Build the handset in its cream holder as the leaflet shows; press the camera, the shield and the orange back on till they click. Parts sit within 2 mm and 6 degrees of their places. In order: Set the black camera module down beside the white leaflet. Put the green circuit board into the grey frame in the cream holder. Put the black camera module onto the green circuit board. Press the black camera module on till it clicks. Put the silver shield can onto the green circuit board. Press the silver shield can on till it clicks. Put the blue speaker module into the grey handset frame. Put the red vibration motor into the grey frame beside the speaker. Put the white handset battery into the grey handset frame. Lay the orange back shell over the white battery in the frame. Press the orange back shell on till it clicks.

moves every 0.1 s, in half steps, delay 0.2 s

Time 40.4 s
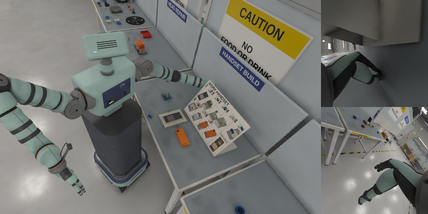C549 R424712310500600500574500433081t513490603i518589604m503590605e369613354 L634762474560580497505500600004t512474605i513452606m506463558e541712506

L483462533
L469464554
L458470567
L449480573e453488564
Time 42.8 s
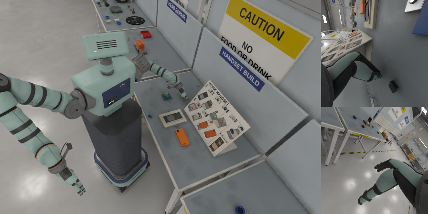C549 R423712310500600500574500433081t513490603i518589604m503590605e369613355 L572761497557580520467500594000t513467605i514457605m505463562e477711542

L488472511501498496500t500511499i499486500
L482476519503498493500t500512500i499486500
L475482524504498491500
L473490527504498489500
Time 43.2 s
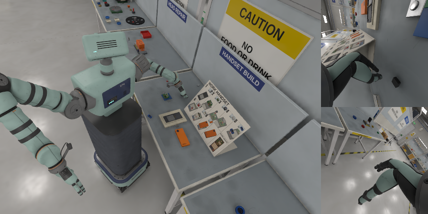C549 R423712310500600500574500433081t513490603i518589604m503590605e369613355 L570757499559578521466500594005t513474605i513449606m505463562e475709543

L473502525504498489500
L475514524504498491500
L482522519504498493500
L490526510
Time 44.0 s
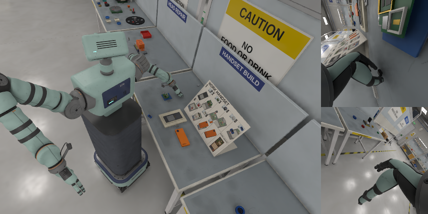C549 R423712310500600500574500433081t513490603i518589604m503590605e369613355 L562761507566571525464500593015t512480605i513442606m505463562e462707542

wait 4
L502498500
hold
hold
Lt500498500i499502500
Lt500494500i500506500
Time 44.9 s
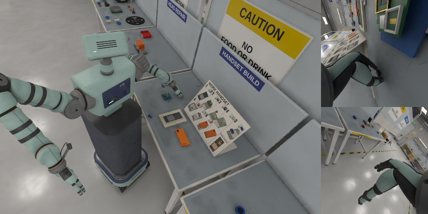C549 R423712310500600500574500433081t513490603i518589604m503590605e369613355 L562762507566571525464500593015t513480605i513442606m505463562e462707542

Lt500494500
Lt500495500i500507500
Lt500495500i500506500
Lt500495500i501506500
Lt500498499i500503499
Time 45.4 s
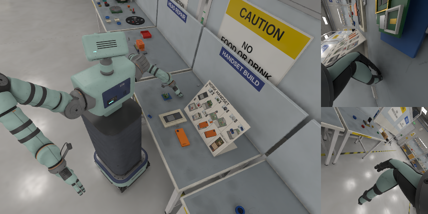C549 R423712310500600500574500433081t513490603i518589604m503590605e369613355 L562762507566571525464500593006t513474605i513448606m505463562e462707542

Lt501496498i501506498m500500499
Lm500500497
Lt501493498i501506498
Lt500494499
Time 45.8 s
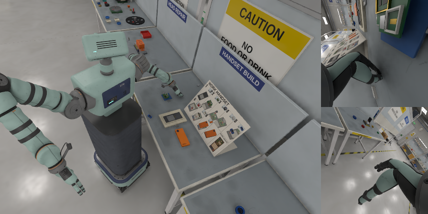C549 R423712310500600500574500433081t513490603i518589604m503590605e369613355 L562761507566571525464500593004t513474605i513450606m505463562e462707542

Lm500500498
hold
hold
L504492499499498502500
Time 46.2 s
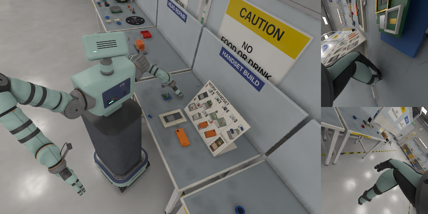C549 R423712310500600500574500433081t513490603i518589604m503590605e369613355 L562762507566571525464500593004t513474605i513451606m505463559e462707542

L506486499497496505500e503508495
L510484498495494513500e514508499
L514484497491490525500e531500509
L518486498485484532500e549488517
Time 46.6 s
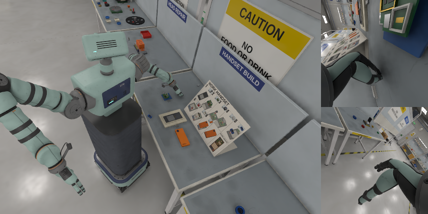C549 R423712310500600500574500433081t513490603i518589604m503590605e369613354 L563760507563573526462500593004t512474605i513451606m505463558e463708541

L522488497480482537500e563476523
L522490497479482542500e571470523
L522490499477480542500e572466520
L524492499474480539500
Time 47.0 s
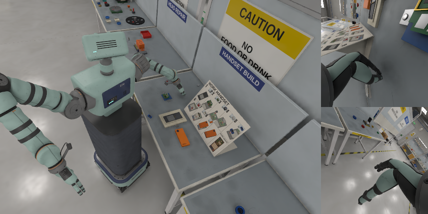C549 R423712310500600500574500433081t513490603i518589604m503590605e369613354 L566758506539590521452500588004t512474605i513451606m505463558e476704546

L524494499474480539500
L522494499472480537500
L522496499469480536500
L522498499469480534500
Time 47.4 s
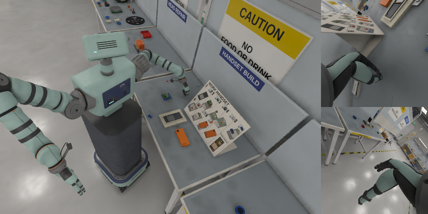C549 R423712310500600500574500433081t513490603i518589604m503590605e369613355 L570758505511599509440500580004t512474605i513451606m505463558e488698548

L522498499469482534500t502493499i501505499m500500499
L520500499466482532500
L520502499464480531500
L518504500466480528500
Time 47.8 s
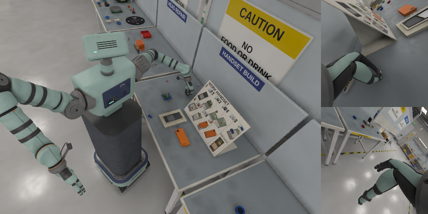C549 R423712310500600500574500433081t513490603i518589604m503590605e369613355 L575758504481596481428500569004t513473605i513450606m505463558e500698545

L515504501466482528500
L511506502469484524500
L510508500475486518500
L506508501482490512500
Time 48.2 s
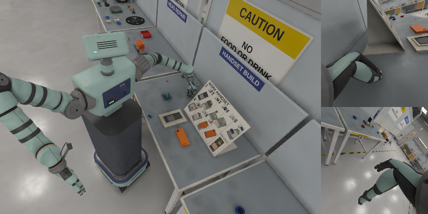C549 R424712310500600500574500433081t513490603i518589604m503590605e369613355 L578758503467584456420500560004t514473605i513450606m505463558e506703542

L502508500487494507500e507524484
L500506500493496504500e501522485
L500504500
hold
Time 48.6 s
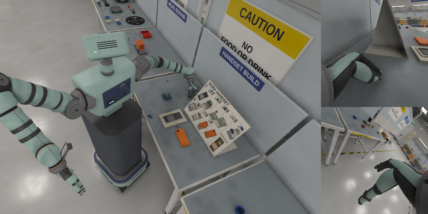C549 R424712310500600500574500433081t513490603i518589604m503590605e369613355 L580761503463571440415500553004t514473605i513450606m505463558e508709537

hold
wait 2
Lt500494498i501507498
L498496500
hold
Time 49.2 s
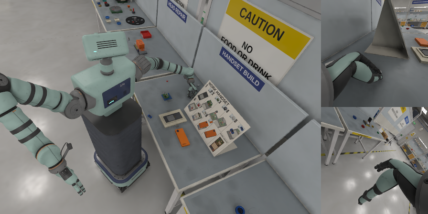C549 R424712310500600500574500433081t513490603i518589604m503590605e369613354 L580761503463571440415500552004t514473605i513450606m505463558e509709537

hold
L498498500
L498500500
hold
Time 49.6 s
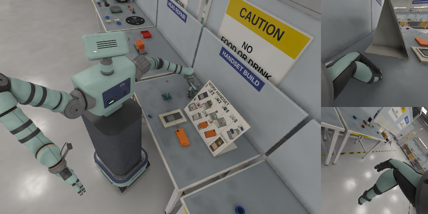C549 R424712310500600500574500433081t513490603i518589604m503590605e369613354 L580761503463571440415500552004t513473605i514450606m505463558e508709537

hold
hold
Lt500497499i500503499
Lt500501500i500501500
Li500499500
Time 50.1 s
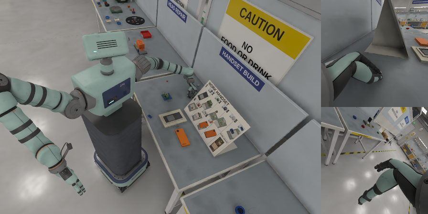C549 R424712310500600500574500433081t513490603i518589604m503590605e369613354 L580762503463571440415500552004t513473605i514450606m505463558e509709537

Lt500502500i500498500
Lt500502500i500497500
Lt500503500i500497500
Lt500508500i500492500m500500502
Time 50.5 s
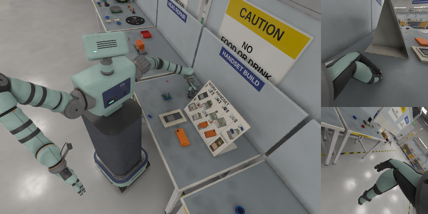C549 R424712310500600500574500433081t513490603i518589604m503590605e369613354 L580762503463571440415500552006t513475605i513449606m505463558e508709537

Lt499506499i499493499m500501503
Li499495499m500501503
Lm500500503
Lt500499500
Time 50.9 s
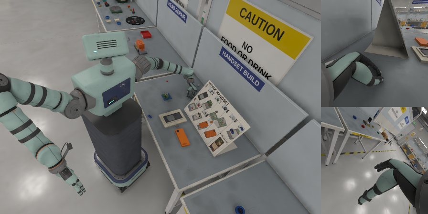C549 R424712310500600500574500433081t513490603i518589604m503590605e369613354 L580762503463571440415500552016t513481604i513441605m505464560e508709537

hold
Li500501500
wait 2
L498492499507500496500
L497486497516500490500
L497482495525500484500e472484521
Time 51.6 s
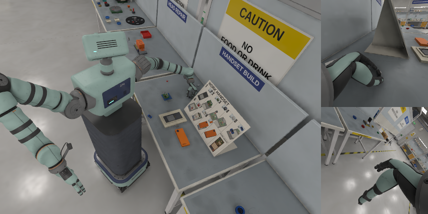C549 R424712310500600500574500433081t513490603i518589604m503590605e369613354 L580762503463571440415500552015t513480604i513441605m505463562e508709537

L495482495534500480500
L495484495538500477500
L494484493539500475500
L494486493541500474500
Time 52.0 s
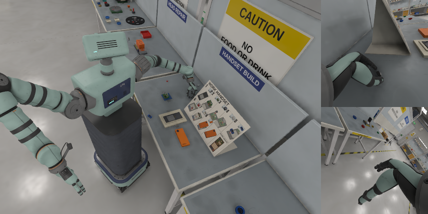C549 R424712310500600500574500433081t513490603i518589604m503590605e369613355 L579760503472585455415499552015t513480604i513441605m505463562e503705541

L494490491541500474500
L494492491541500474500
L496494491542500476500e493488506
L496498493542500476500
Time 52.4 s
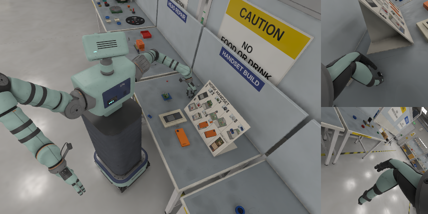C549 R423712310500600500574500433081t513490603i518589604m503590605e369613355 L579758502489598484414499552015t513480604i513441605m505463562e498696547

L495500495541500474500
L496500493541500474500
L496502493541500474500
L497506495543500474500
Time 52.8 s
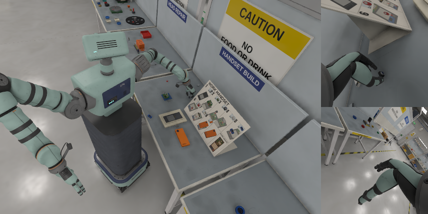C549 R424712310500600500574500433081t513490603i518589604m503590605e369613355 L578758502508599515414499552015t513480604i513441605m505463562e496697547

L497508495541500474500
L497508497538500477500
L497510497532500480500
L497510497525500486500
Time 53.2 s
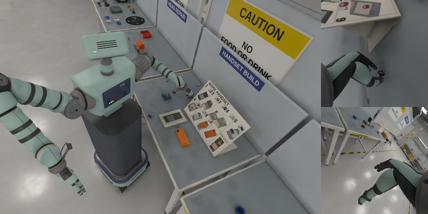C549 R423712310500600500574500433081t513490603i518589604m503590605e369613355 L578759501526586544414500551015t513480604i513441605m505463562e492710542

L498508499518500490500
L498504500509500494500
L500500500
L500500500
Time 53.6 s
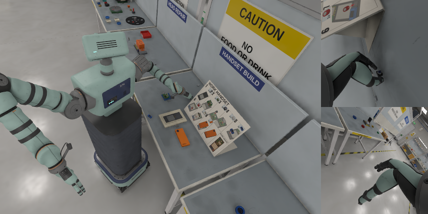C549 R423712310500600500574500433081t513490603i518589604m503590605e369613355 L578761501536572560414500551015t513480604i513441605m505463562e490717537

hold
hold
hold
Lt500496500i500505500
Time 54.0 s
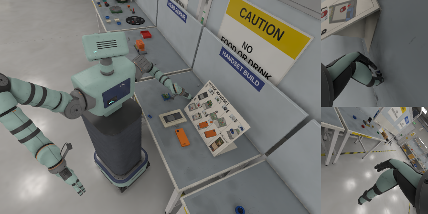C549 R423712310500600500574500433081t513490603i518589604m503590605e369613355 L578762501536571560414500551015t513480604i513441605m505463562e490718536

hold
Lt500496500i500505500
Lt500496500i500505500
Li500505500
Lt500497500i501505500
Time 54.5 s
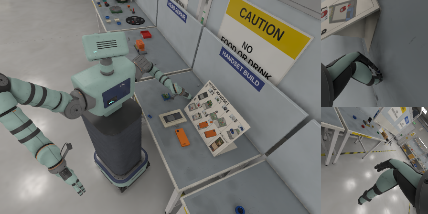C549 R423712310500600500574500433081t513490603i518589604m503590605e369613355 L578762501536571560414500551009t513476604i513446605m505463562e490718536

Lt500496500i501506500
Lt500499500i500502499
Lt500497499i500504498m500500499
Lm500500497
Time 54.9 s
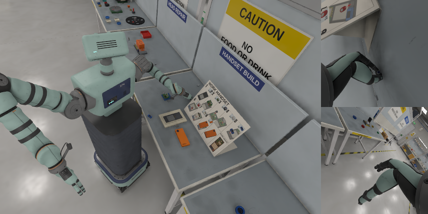C549 R423712310500600500574500433081t513490603i518589604m503590605e369613355 L578761501536571560414500551005t513474605i513450606m505463562e490718536

Lt500494499i501505499
Lm500500497
hold
hold
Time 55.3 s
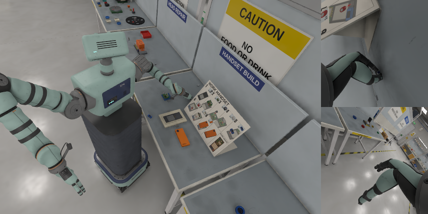C549 R423712310500600500574500433081t513490603i518589604m503590605e369613355 L578762501536571560414500551004t513474605i513451606m505463559e490718536

hold
L500494502493498504500
L500490502483496506500
L501486504471494509500
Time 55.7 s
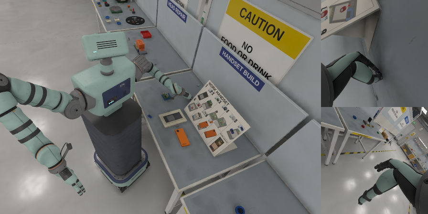C549 R423712310500600500574500433081t513490603i518589604m503590605e369613355 L578761501536572560414500551004t513474605i513451606m505463558e490718536

L501486506462492513500
L502488508457490516500
L504490507455490517500
L504490507454490515500
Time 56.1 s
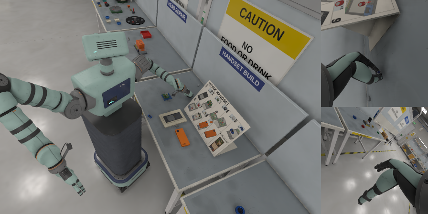C549 R423712310500600500574500433081t513490603i518589604m503590605e369613355 L578760501527587543411505546004t513474605i513451606m505463558e490714539

L502490508454490515500
L502492508454490515500
L502496508455490517500t502495499m500500499
L502498508455490517500
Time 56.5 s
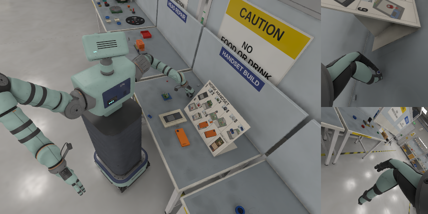C549 R423712310500600500574500433081t513490603i518589604m503590605e369613355 L579759502513598511407508536004t513474605i513451606m505463558e490707543

L502498508454490515500
L502500510454490515500
L502502510455488517500
L502504508455488517500
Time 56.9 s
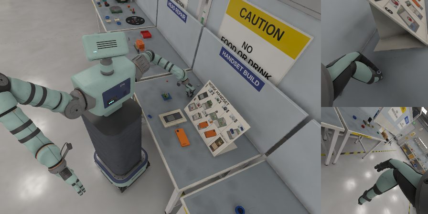C549 R423712310500600500574500433081t513490603i518589604m503590605e369613355 L579759502502597477404508526004t514474605i514451606m505463558e491700547

L499506506454490515500
L499506504456492512500
L500506502461492511500
L500506502472494511500
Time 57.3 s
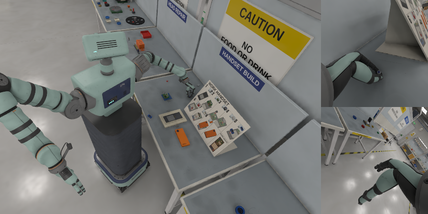C549 R423712310500600500574500433081t513490603i518589604m503590605e369613355 L579760503494584446401504516004t514474605i514451606m505463558e491703546

L499504502481496506500
L498502500
L500502500498498500500
hold
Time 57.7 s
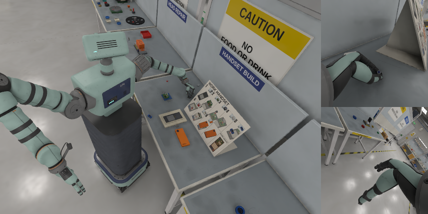C549 R424712310500600500574500433081t513490603i518589604m503590605e369613355 L579761504492571430401500512004t514474605i514451606m505463558e490711541

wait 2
Lt500497499i500503499
Lt499500500i500501500
Lt500501500i500499500
Lt500502500i500498500
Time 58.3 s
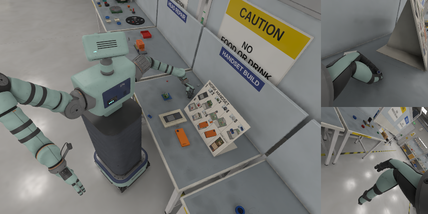C549 R423712310500600500574500433081t513490603i518589604m503590605e369613355 L579762503492571430401500511005t514474605i513451606m505463558e490711541

Lt501502500i500497500
Lt501503500i500497500
Lt500506500i500492500m500500502
Lt499504500m500501503
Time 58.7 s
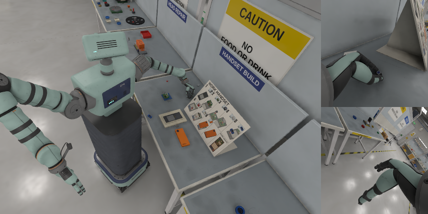C549 R423712310500600500574500433081t513490603i518589604m503590605e369613355 L579762503492571430401500511008t514476605i513448606m505463558e490711541

Lm500501503
Li499498500m500500503
hold
hold
hold
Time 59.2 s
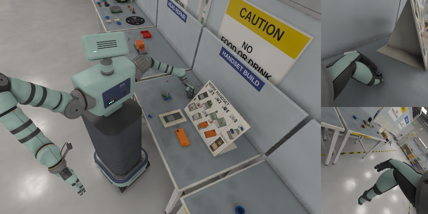C549 R423712310500600500574500433081t513490603i518589604m503590605e369613355 L579762503492571430401500512015t513480605i513441606m505464561e490711541

hold
L498480499
L498460499502500501500
L495450495518490500500
L491448490534480498500e495384550
L486458483539478499500e516366543
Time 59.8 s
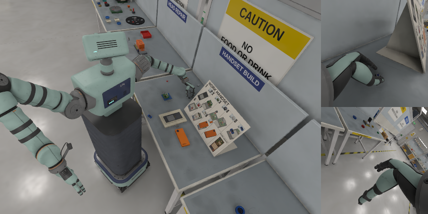C549 R424712310500600500574500433081t513490603i518589604m503590605e369613355 L579756503493573432401499510016t513480605i513441606m505463562e489704545

L484468475535482500500e513422520
L487474472535482502500e496498501
L491474478544476504500e506526492
L489474478550470505500
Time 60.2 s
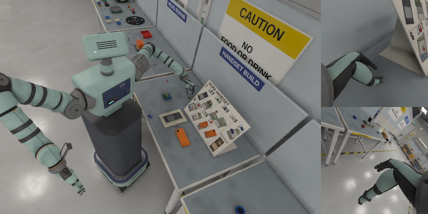C549 R423712310500600500574500433081t513490603i518589604m503590605e369613355 L576750500500588452400499497016t513480605i513441606m505463562e491686551

L491474478546472506500
L493478479539478508500
L493486485528484508500
L494490491520488506500
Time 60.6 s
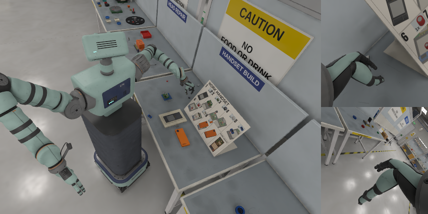C549 R423712310500600500574500433081t513490603i518589604m503590605e369613355 L574744496503599488403500476016t513480605i513441606m505463562e501688548

L497494495
hold
hold
hold
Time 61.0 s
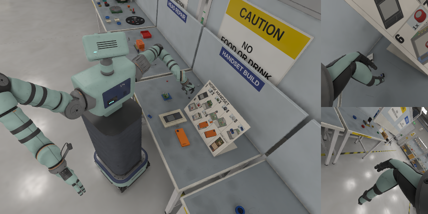C549 R424712310500600500574500433081t513490603i518589604m503590605e369613355 L573743494500600500405500469016t513480605i513441606m505463562e507686547

B499500500
B491500500
B477500500
B463500500
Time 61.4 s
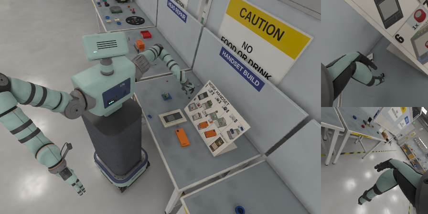C549 R423712310500600500574500433081t513490603i518589604m503590605e368613356 L573743494500600500405500469016t513480605i513441606m505463562e506686548

L486492511 B452500500
B445500500
B442500500
B445500500
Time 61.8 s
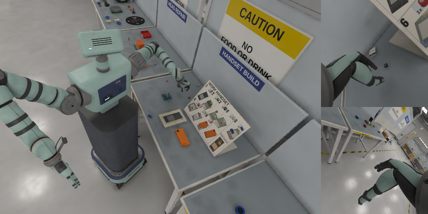C549 R413712319500600500574500433081t513490603i518589604m503590605e358613366 L562743504500600500405500469016t513480605i513441606m505463562e495686557

B452500500
B463500500
B477500500
B491500500
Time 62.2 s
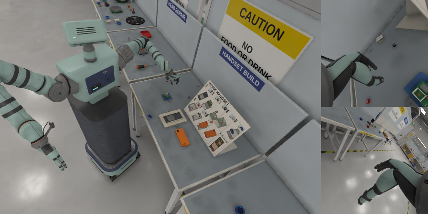C549 R392712338500600500574500433081t513490603i518589604m503590605e338613383 L542743522501600499405500469016t513480605i513441606m505463562e476686575

L506502492502500501500
hold
hold
hold
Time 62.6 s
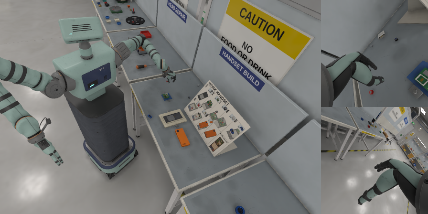C549 R390712340500600500574500433081t513490603i518589604m503590605e336613384 L540743525500600500405500469016t513480605i513441606m505463562e475686577

hold
hold
hold
hold
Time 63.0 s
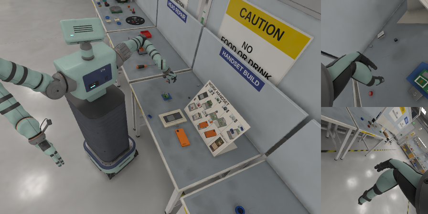C549 R390712340500600500574500433081t513490603i518589604m503590605e336613385 L540743524500600500405500469016t513480605i513441606m505463562e474686577

hold
Lt499503500i500495500
Lt499513501i499485501
Lt499523500i500476499
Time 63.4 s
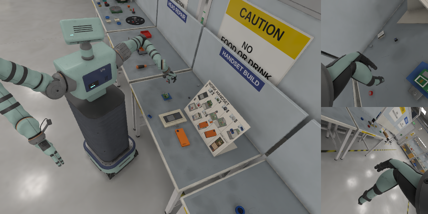C549 R391712340500600500574500433081t513490603i518589604m503590605e336613385 L540743524500600500405500469016t513480605i513441606m505463562e474686577

Lt500526498i500476497
Lt500519497i501484497
hold
hold
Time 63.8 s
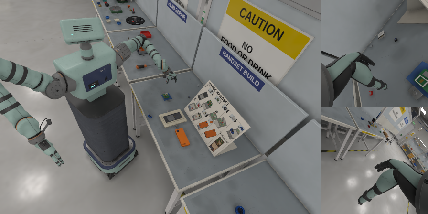C549 R390712340500600500574500433081t513490603i518589604m503590605e336613385 L540743524500600500405500469052t512504605i512416605m505463562e474686577

hold
hold
hold
L492498483t501492501i500508501
L481502463500498500500t501489497i500515493
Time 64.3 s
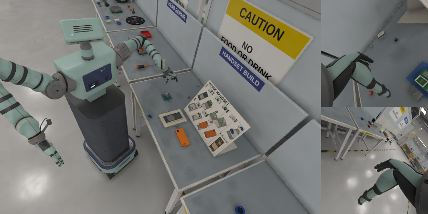C549 R390712340500600500574500433081t513490603i518589604m503590605e336613385 L540743524500600500405500469061t512510603i513411604m505463562e474686577

L471508435500494498500t500485492i500516489
L462512414500492498500t500487487i500512487
L462518414501492498500t500489489i501509492
L464526424501492498500t501489493i501510497
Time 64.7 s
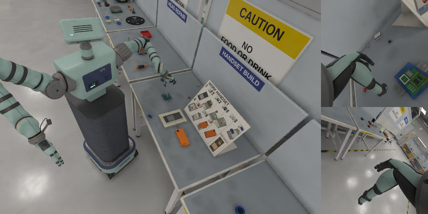C549 R390712340500600500574500433081t513490603i518589604m503590605e336613385 L534746511501600500406501465035t513494597i513430594m505463562e484689571

L476530448500494498500t500490497i500505499
L485528473498496500500t500495499i500505500
L491516490t500498500i500503500
hold
